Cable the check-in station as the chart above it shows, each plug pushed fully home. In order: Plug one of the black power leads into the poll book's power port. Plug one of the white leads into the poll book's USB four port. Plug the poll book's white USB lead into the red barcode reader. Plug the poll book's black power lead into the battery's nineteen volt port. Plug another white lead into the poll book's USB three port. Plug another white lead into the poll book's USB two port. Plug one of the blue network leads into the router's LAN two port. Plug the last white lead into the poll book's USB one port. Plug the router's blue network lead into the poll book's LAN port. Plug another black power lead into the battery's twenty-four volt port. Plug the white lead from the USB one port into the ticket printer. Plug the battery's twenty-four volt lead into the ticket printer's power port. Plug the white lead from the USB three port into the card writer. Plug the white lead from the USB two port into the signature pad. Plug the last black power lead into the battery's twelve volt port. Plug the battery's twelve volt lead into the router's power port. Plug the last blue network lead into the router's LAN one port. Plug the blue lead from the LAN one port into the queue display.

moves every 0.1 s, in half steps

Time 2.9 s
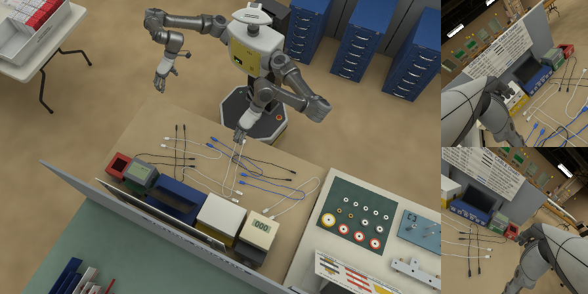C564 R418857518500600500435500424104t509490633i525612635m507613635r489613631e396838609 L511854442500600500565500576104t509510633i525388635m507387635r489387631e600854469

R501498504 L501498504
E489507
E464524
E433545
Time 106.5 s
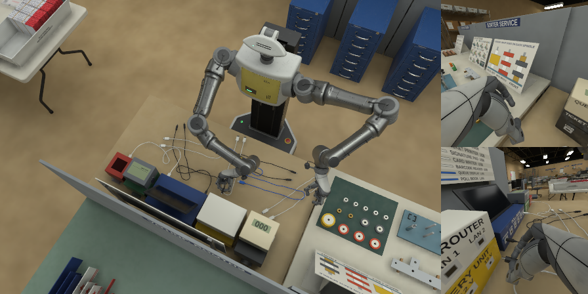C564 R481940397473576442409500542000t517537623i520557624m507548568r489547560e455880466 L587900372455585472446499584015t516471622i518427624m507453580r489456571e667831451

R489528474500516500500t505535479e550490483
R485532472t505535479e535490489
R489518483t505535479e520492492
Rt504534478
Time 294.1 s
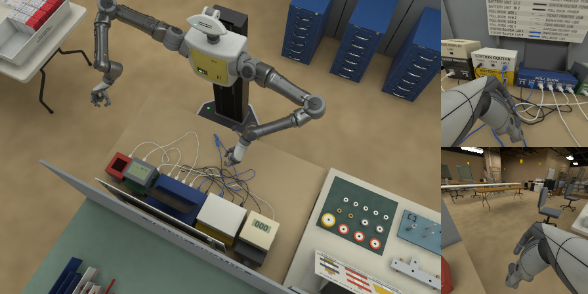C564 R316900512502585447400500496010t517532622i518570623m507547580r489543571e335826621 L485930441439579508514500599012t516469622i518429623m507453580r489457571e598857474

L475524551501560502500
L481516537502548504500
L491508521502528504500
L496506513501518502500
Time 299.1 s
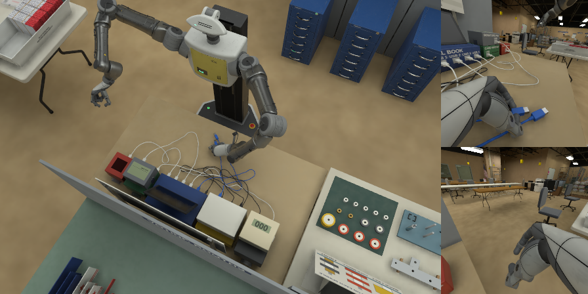C564 R315900512502585447400500496010t517532622i518570623m507547580r489543571e335826621 L472954473480577561595500531001t518463622i519437623m507453577r489456569e543842442

L499464494500492500500t504467483i507530479m500500497r500500497
L500446487501478502500t503471486i506526483m500500497r500500497
L498434479501464502500t502477490i504522487m500500497r500500497
L494430463500450500500t502482493i504517491m500500497r500499497
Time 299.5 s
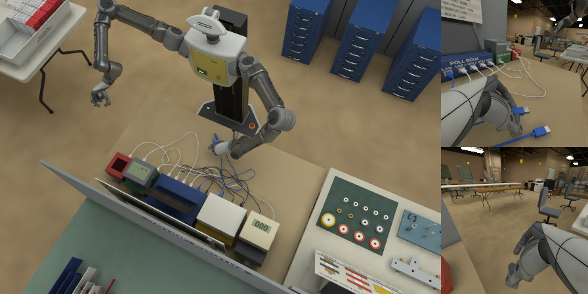C564 R315900512502585447400500496010t517532622i518570623m507547580r489543571e335826621 L470943469468577556587500550001t518462622i519437623m507453573r489456565e553835446

L489432449498446501500t502478490i504521487m500500497r500499497
L490448451499454503500t503474488i506524485m500500497r500499497
L490464460501464502500t503470485i506527482m500500497
L490470464501468502500t504467482i507530478m500499497r500499498
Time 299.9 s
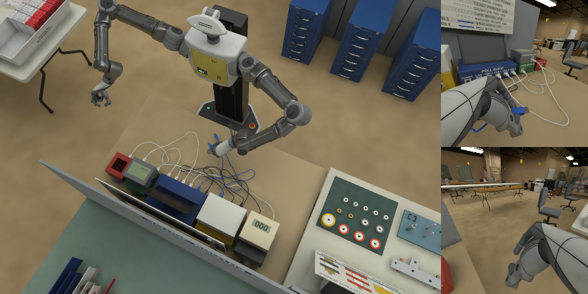C564 R315900512502585447400500496010t517532622i518570623m507547580r489543571e335826621 L467932459452577543567500574001t518462622i519437623m507453569r489455562e573839455

L493470461501466502500t505464479i508533475
L498464445500456500500t505462478i508534473m500499499r500498499e554568530
L503456428498446501500t505463478
L509454418496440502500t505463478i508535472
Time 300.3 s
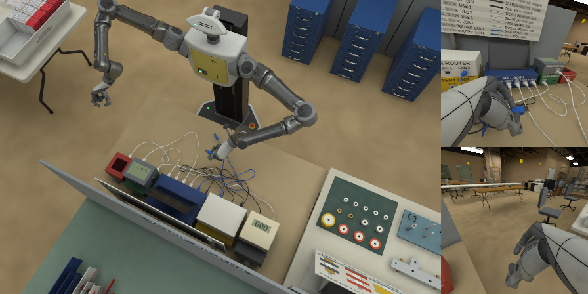C564 R316900512502585447400500496010t517532622i518570623m507547580r489543571e335826621 L466925445441577525538499592001t518460622i519435623m507452568r489453560e585852461

L520458417496438502500t505464478
L531462421498438501500t505464478
L541468422498438501500t505465478
L548476428498438501500t504465478
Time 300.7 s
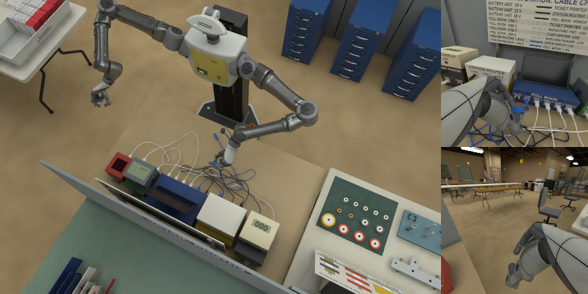C564 R315900512502585447400500496010t517532622i518570623m507547580r489543571e335826621 L474917427436577497494499600000t518460622i519435623m507452568r489453560e587853463

L552482430498440501500t504465478
L557488432498440501500t504465478
L560496433497438499500t504465478
L563504435499438498500t504465478e476516479
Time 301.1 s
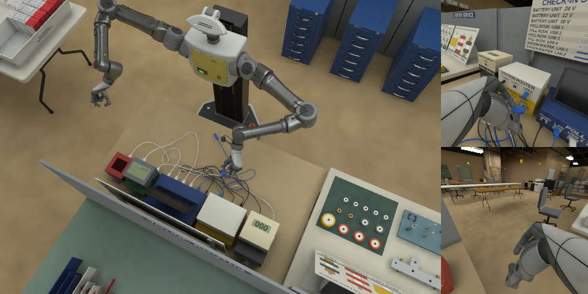C564 R316900512502585447400500496010t517532622i518570623m507547580r489543571e335826621 L487915411443576469452500588000t518460622i519435623m507452568r489453560e586855462

L561514435499440498500t504465478e468516474
L547524430500440500500t504465478e453526461
L531532425500440500500t504465478
L511538431499446498500t504465478
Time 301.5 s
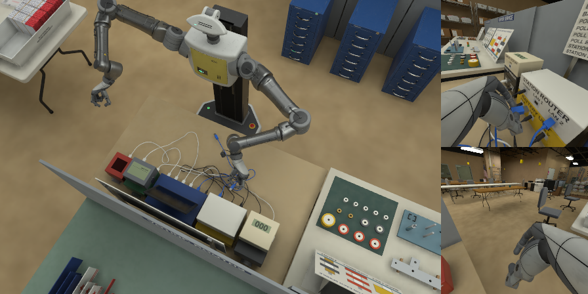C564 R316900512502585447400500496010t517532622i518570623m507547580r489543571e335826621 L497921395461577449420498560000t518460622i519435623m507452568r489453560e578860456

L495536439497456499500t504465478
L485532449497472499500t504465478
L483528459499486498500t504465478
L491516478499494498500t504465478
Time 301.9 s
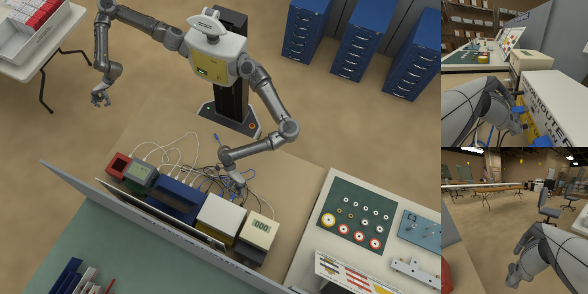C564 R315900512502585447400500496010t517532622i518570623m507547580r489543571e335826621 L494928385471577443410499544000t518460622i519435623m507452568r489453560e566869449

L499506494t504465478
Lt504467480i508535474
Lt503472484i507532479m500499498r500500499
Lt502477488i505528484r500499498
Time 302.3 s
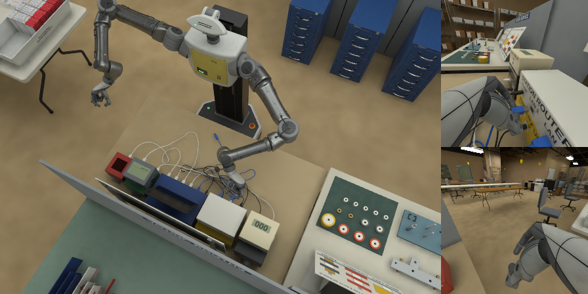C564 R315900512502585447400500496010t517532622i518570623m507547580r489543571e335826621 L494928384472577442410500544001t518460622i519435623m507451567r489453560e565869449

Lt501481491i504523488m500499498
L500498500t501484493i504520490
Lt501483492m500500501r500500501
L498498501t501482492
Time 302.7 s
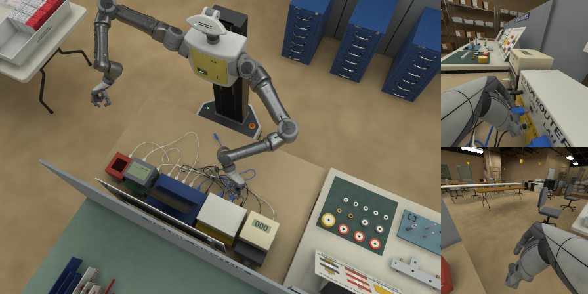C564 R315900512502585447400500496010t517532622i518570623m507547580r489543571e335826621 L494928384472577442410500544002t518462622i519437623m507450566r489452559e565869449

L496496500504496503500t501482492i504518490m500501502r500501501
L495494498t502482492
L496496497503498501500t501482492
L499498498t501482492
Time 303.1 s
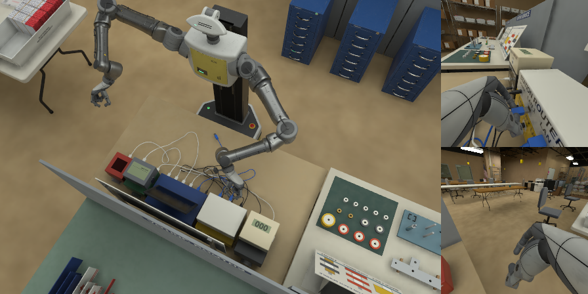C564 R315900512502585447400500496010t517532622i518570623m507547580r489543571e335826621 L493928384472578444409498542002t518462622i519437623m507451567r489453560e563869448

Lt501482492
Lt501482492
Lt501482492
Lt501482492
Lt501482492
Lt501482492
L503498501501502502500t501482492
Lt501482492
